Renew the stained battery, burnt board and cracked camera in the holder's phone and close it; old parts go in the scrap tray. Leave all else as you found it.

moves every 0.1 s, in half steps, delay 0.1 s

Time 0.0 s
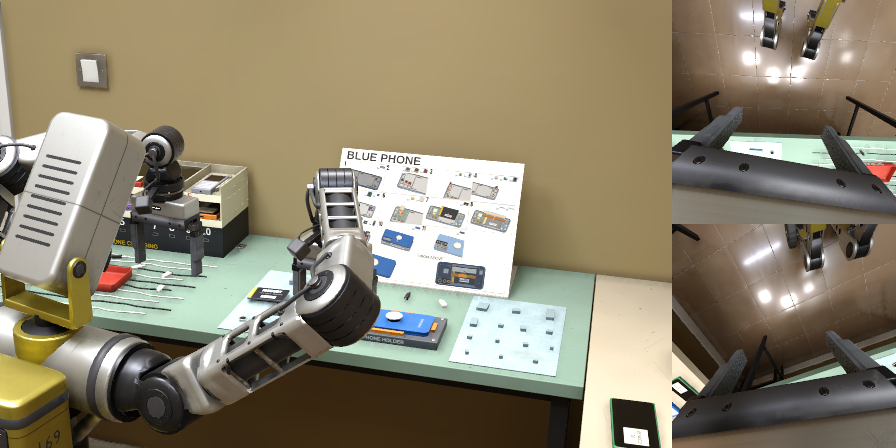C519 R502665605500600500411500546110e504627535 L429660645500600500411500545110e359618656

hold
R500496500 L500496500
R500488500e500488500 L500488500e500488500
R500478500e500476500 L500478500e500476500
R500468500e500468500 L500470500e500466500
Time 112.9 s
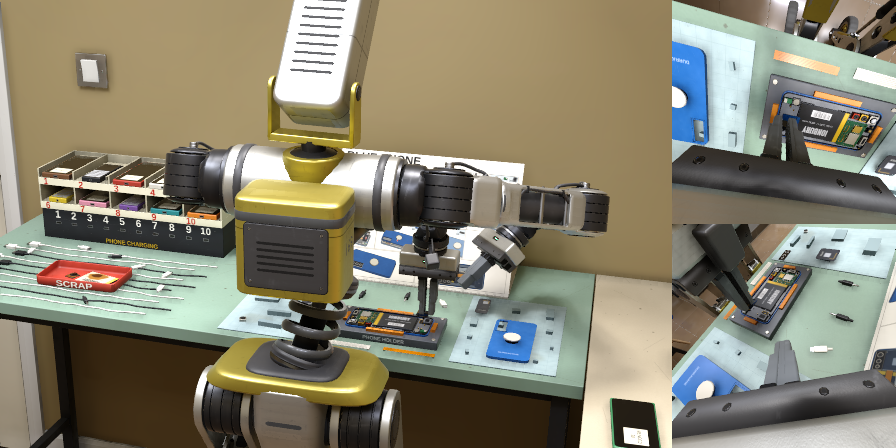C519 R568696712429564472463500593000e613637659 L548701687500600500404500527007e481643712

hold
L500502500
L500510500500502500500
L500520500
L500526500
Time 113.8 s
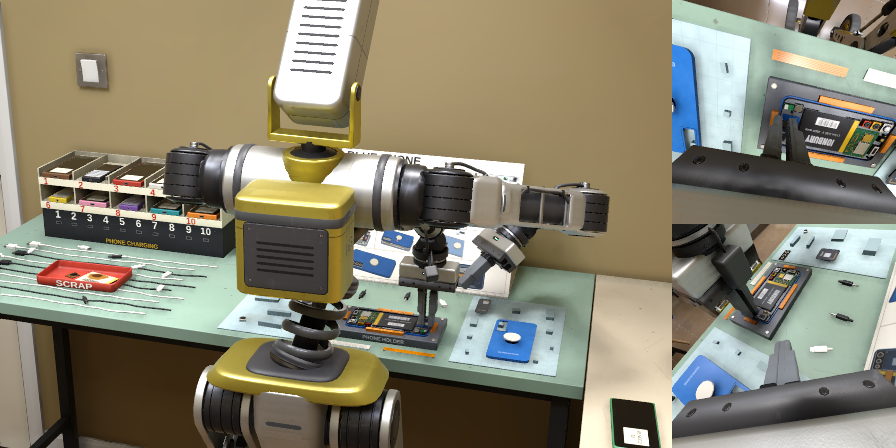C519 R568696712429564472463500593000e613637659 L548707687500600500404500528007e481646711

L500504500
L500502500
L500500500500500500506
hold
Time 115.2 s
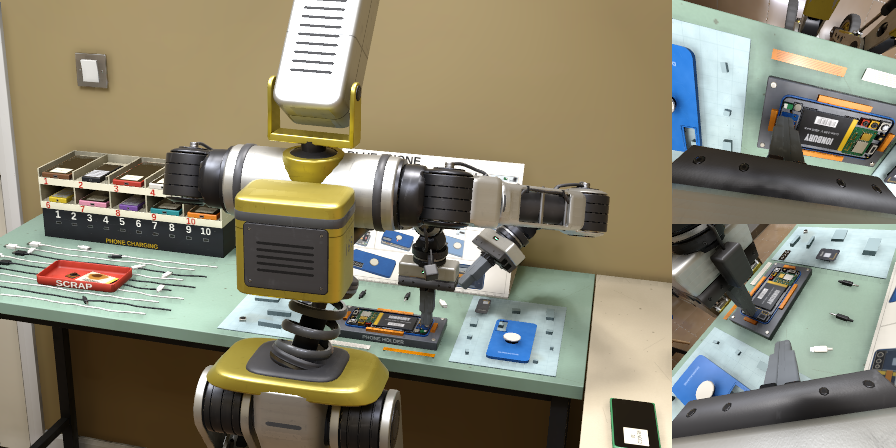C519 R568696712429564472463500593000e613637659 L548706687500600500404500528000e480645711

L500512500
L500512500
L500512500
L500514500
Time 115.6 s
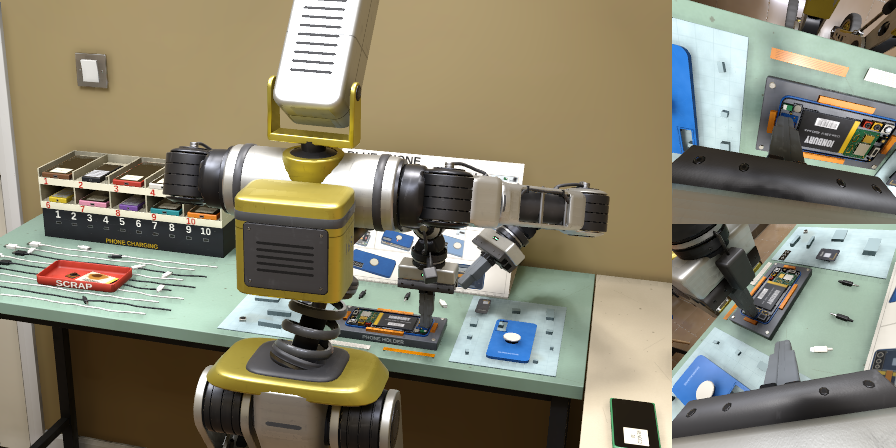C519 R567696712429564472463500593000e613637659 L548708687500600500404500528000e480646711

L500514500
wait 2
L500500500
L500486500500498500518
L498474498500490498500
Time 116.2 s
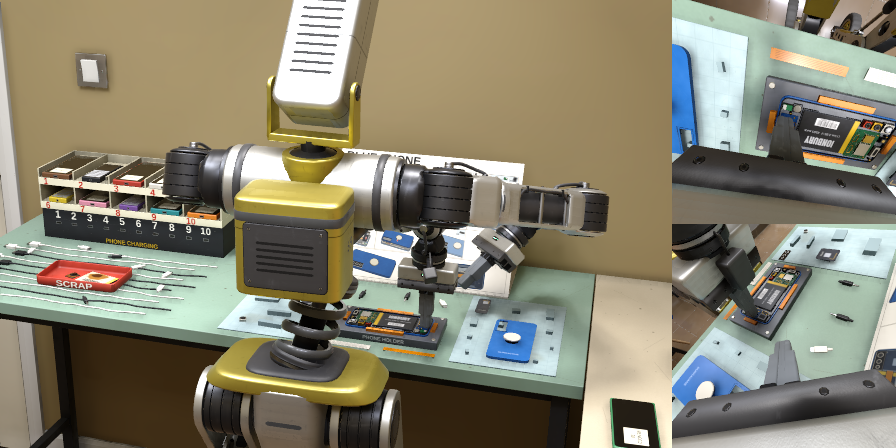C519 R568696712429564472463500593000e613638659 L548707687500600500404500528000e480645711

L492470499500478498500
L478476504500460500500
L462480504500444502500e468510516
L450486507500434500500
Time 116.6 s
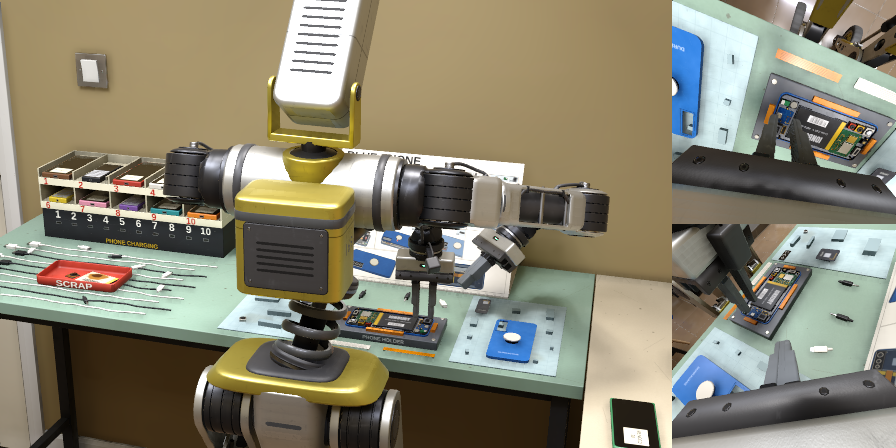C519 R568696712429564472463500593000e613637659 L544701688500600500400500505018e476645714

L444494506500430500500
L442498506500428500500
L444500506500428500500
L442502506498428500500
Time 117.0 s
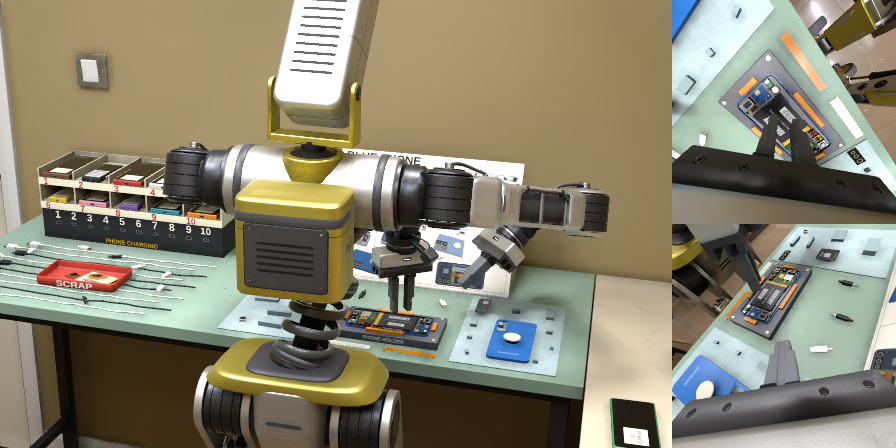C519 R568696712429564472463500593000e613637659 L532700689501600501412501453018e464649718

L444500508498428500500e446526505
L444500508500428502500e449528501
L448500505500432502500e451522500
L458500503500446500500e462504504
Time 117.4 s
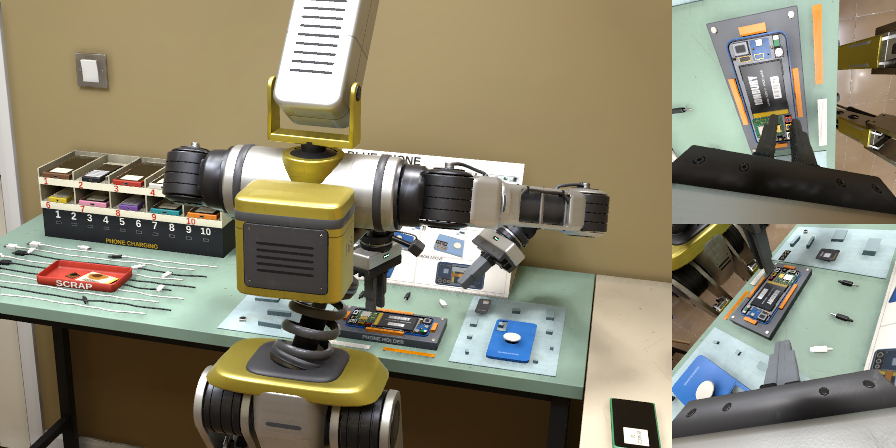C519 R568696712429564472463500593000e613637659 L520700691500600500449500414018e453654719

R495500497 L470500503500462500500e471488511
R478502488498506502500 L484500503500480502500e487486508
R455504475497512507500
R433504463497518509500 L500500498500500500500
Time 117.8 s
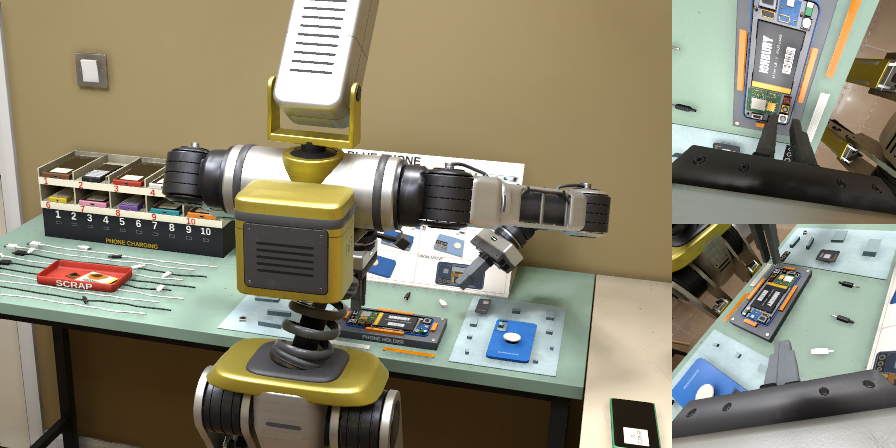C519 R564696710427563474466500594000e614638656 L514700691500600500472500404018e449653721

R417506455498522511500
R410506451496524513500 L500500500
R410506449496526513500
R412510450498526513500
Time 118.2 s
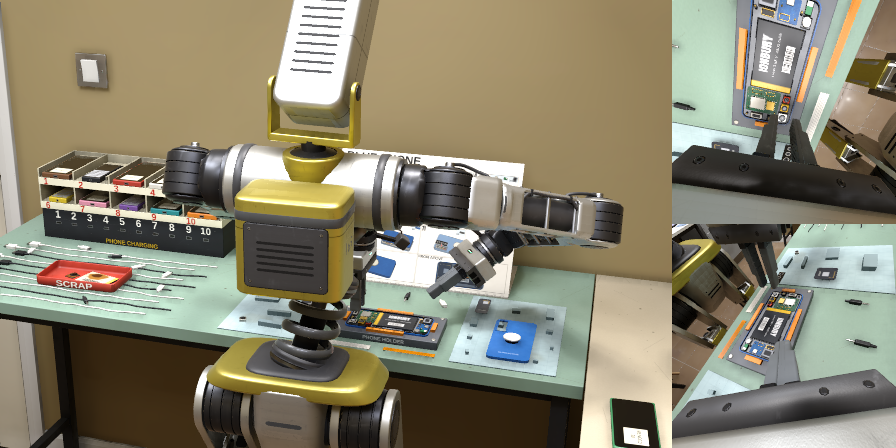C519 R543698698418555487485500599000e617640645 L514700691500600500472500404018e449653721

R419518455500522510500
R444528469499514508500
R473536484499508504500
R493532495
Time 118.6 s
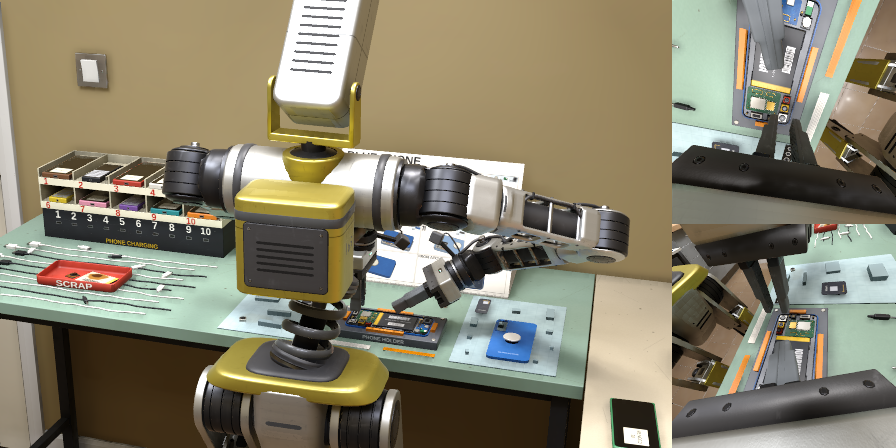C519 R531703692414550497496500600000e617644642 L514700691500600500472500404018e449653721

R502524500e497506507
R504518501e499502506
R506522499
R506526497
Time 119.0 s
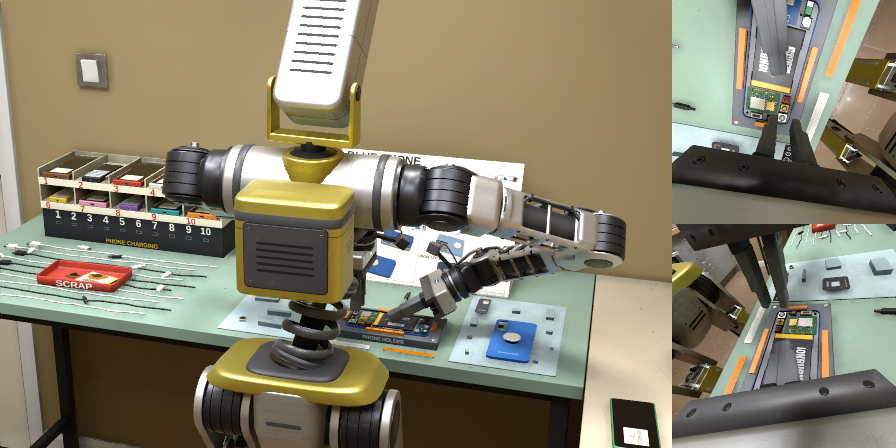C519 R530705692413548498497500600000e616645642 L514700691500600501472501404018e449653721

R506528497499500496500
hold
hold
hold
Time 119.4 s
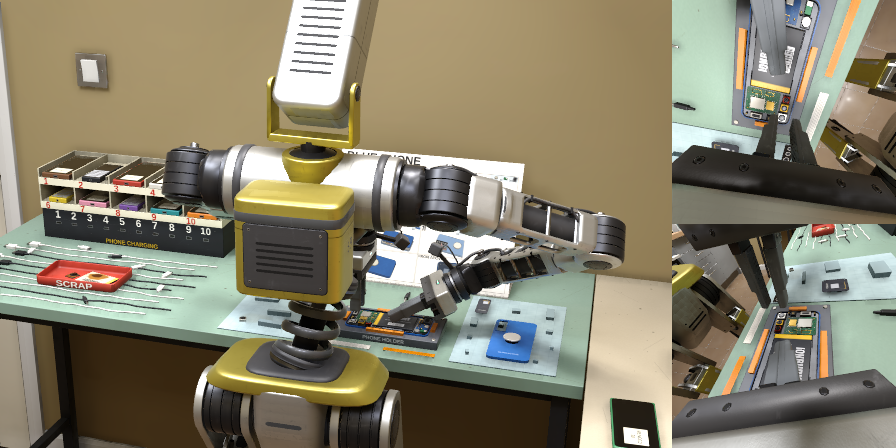C519 R530705692412547498497499600000e616645642 L514700691500600501472501404018e449653721

hold
hold
L503500504
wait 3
L500512502
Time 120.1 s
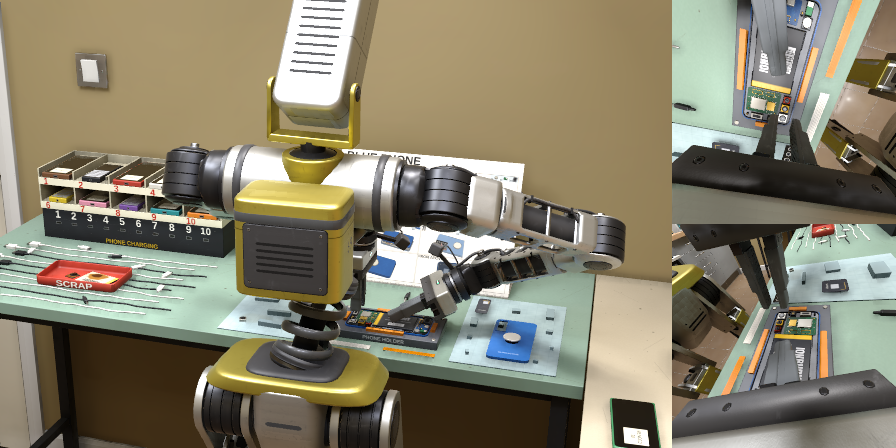C519 R530705692412547498497499600000e616645642 L514700691500600501472501404018e449653721

L500524502
L500528502
L502528502
L502522500
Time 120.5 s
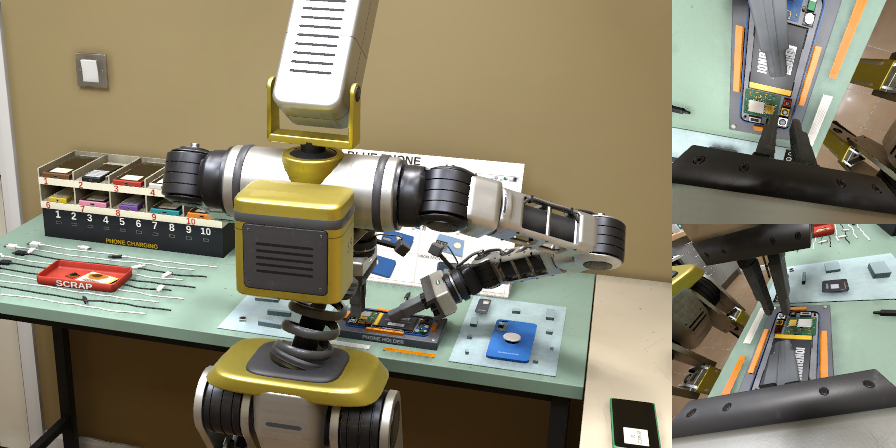C519 R530705692412547498497499600000e616645642 L514705691500600501472501404018e448655720

L500514500
L500508502
L500506502
hold
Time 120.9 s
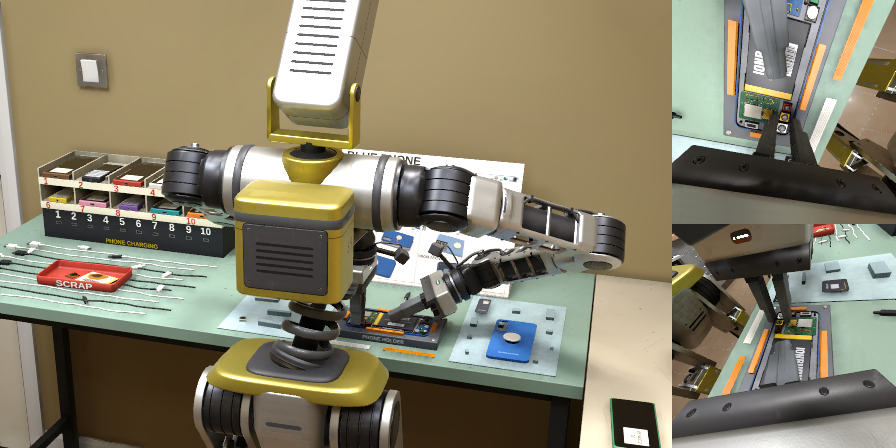C519 R530705692412547498497499600000e616645642 L514708691500600501472501404018e448656719

hold
L500500502498500500489
hold
hold
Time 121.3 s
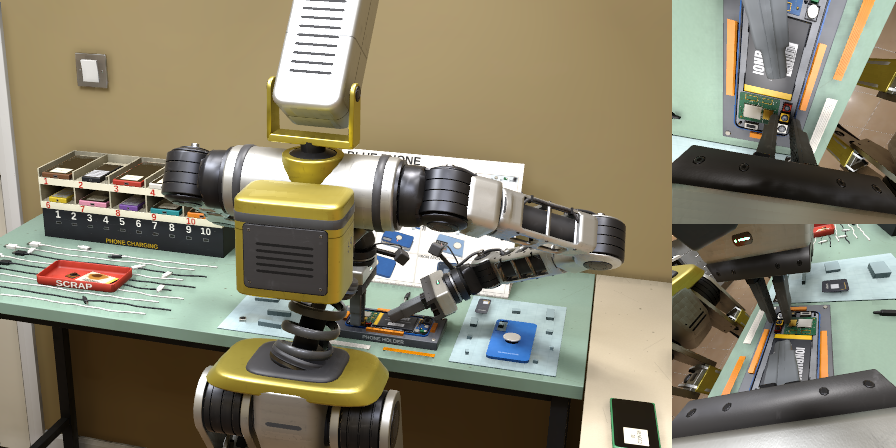C519 R530705692412547498497499600000e616645642 L514708691500600500472500404013e448656719

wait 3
L502496502
L502494502
L500490502
L500488502
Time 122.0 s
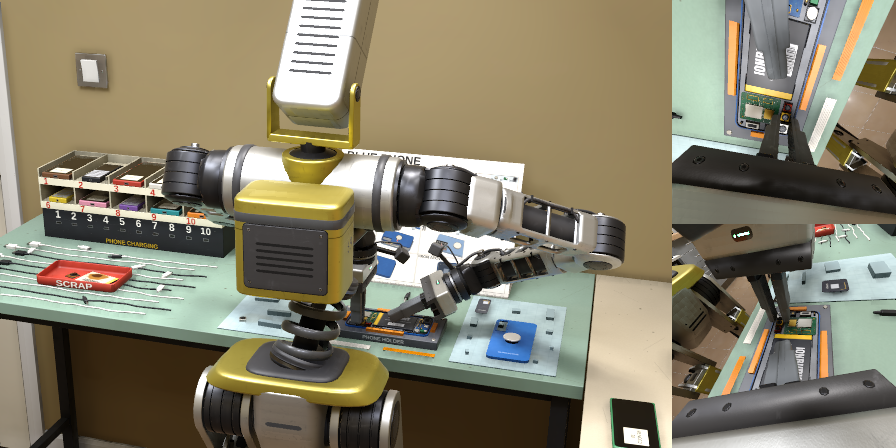C519 R530705692412547498497499600000e616645642 L514707691500600500472500404013e448655719

L500486502
L500482500
L500478500
L502486502
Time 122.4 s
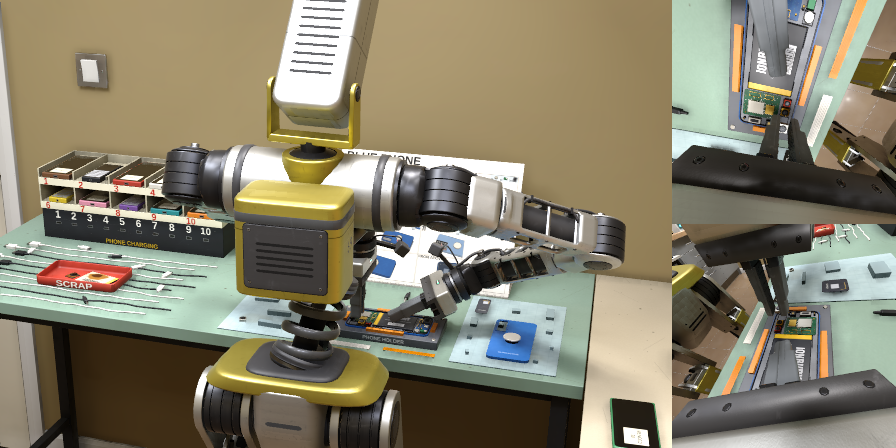C519 R530705692412547498497499600000e616645642 L514702691500600500472500404013e448654720

hold
hold
hold
R506508497 L483490509
R510488498 L462480517
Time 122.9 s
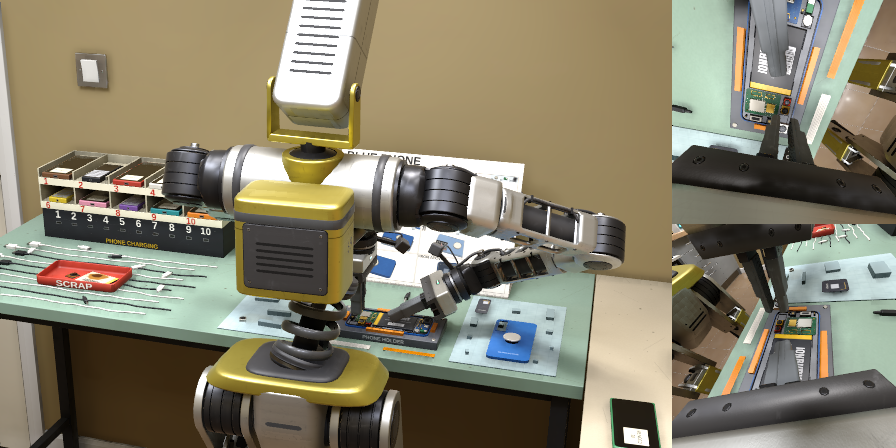C519 R530705692412547498497500600000e617645642 L514702691500600500471500404013e447653721

R525478504501494492500 L437482525500498502500
R548476508501488492500 L416488531
R570478518500482490500 L407492536501500504500
R584478530502478487500 L405494537
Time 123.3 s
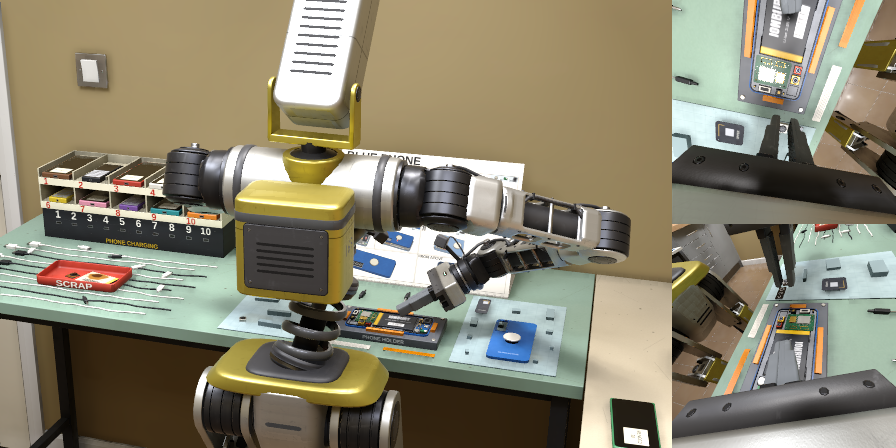C519 R538701693415552492491500600000e618640641 L498698698499600500472500404013e429649722

R589480544502476487500 L405496537501500506500
R584486554502476487500 L405496537
R577492560502476489500e481492564 L407496536501500504500
R567494557503478491500 L405496537501500504500
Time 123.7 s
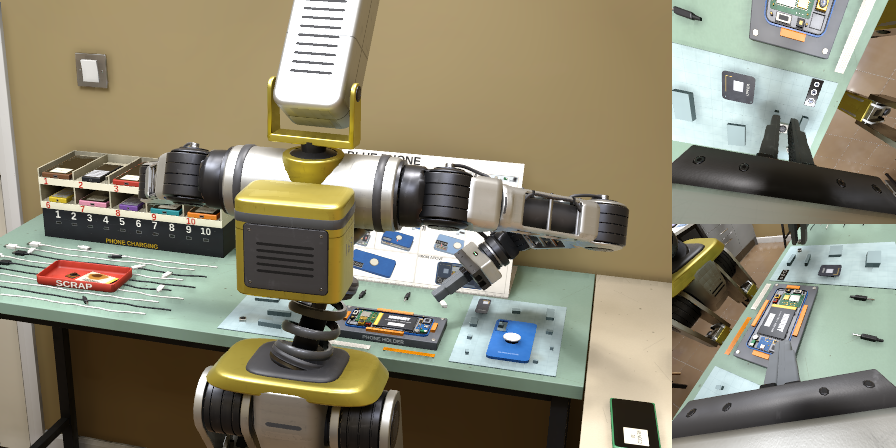C519 R557697703423560479474500597000e616638651 L477696706496600501472500404013e405643716

R551496546503482491500 L405496537503500504500
R533498529503488493500 L405496537503500504500
R517500513 L405496537501500506500
R505502505 L405498537
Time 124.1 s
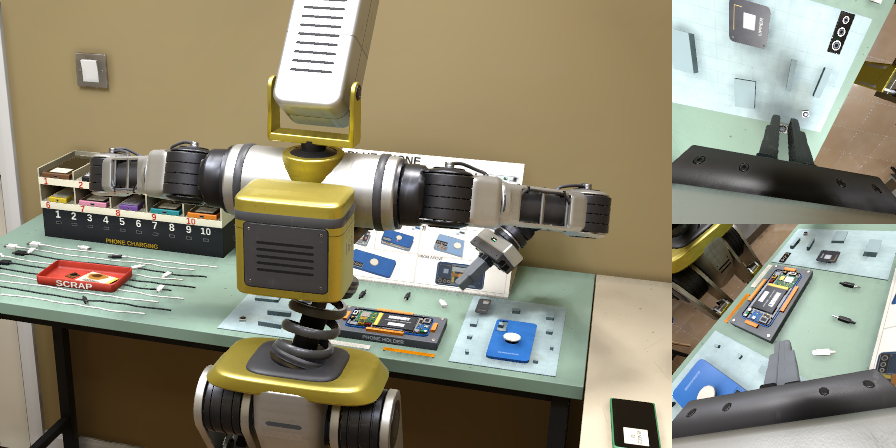C519 R567696711429564472463500593000e613637659 L456695715494600502472500404013e386635704

L405500539501500504500
L405502537501500504500
L405504537501500504500
L405504537501500504500
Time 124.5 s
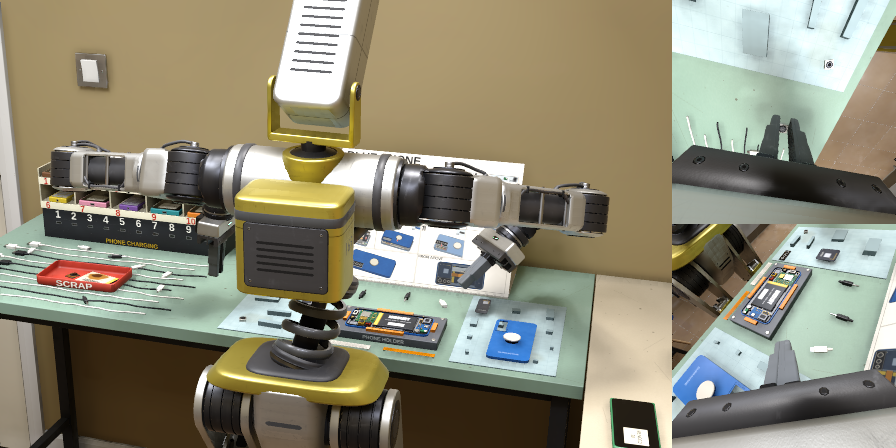C519 R568696712429564472463500593000e613638659 L432695724491600502472500404013e375628689

L405504537503500504500
L407506536503500504500
L407506536501500504500
R500500500 L405504539501500504500
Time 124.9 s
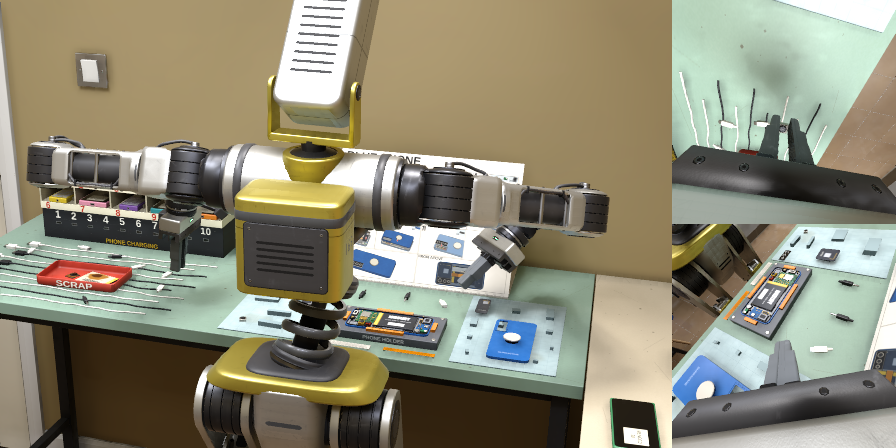C519 R568696712429564472463500593000e613638659 L411696733488599503472500404013e370624680

L405504539503500504500
L405504537503500506500
L405504537
L405506537501500504500
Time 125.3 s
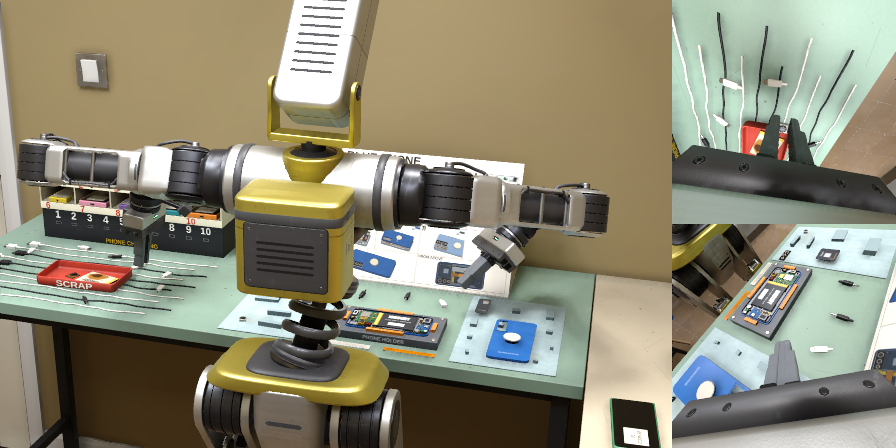C519 R568696712429564472463500593000e613638659 L392697740485599504472500404013e368622676

L405504537501500504500
L407504538501500504500
L407504536501500506500
L407504536503500506500
